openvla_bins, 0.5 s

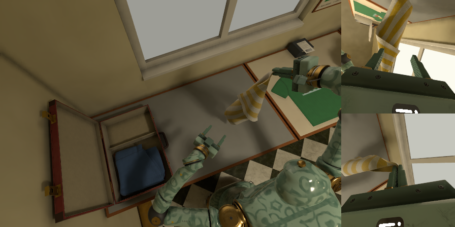R 404 -160 629, -41 -33 85, -28 -85 -46, 3. L 227 95 813, 64 -57 51, -76 -57 31, 70. Base. Camera 1110, -7 -41 -91

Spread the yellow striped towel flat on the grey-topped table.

128 128 128 128 128 128 0 128 128 128 128 128 128 163 128 128 128
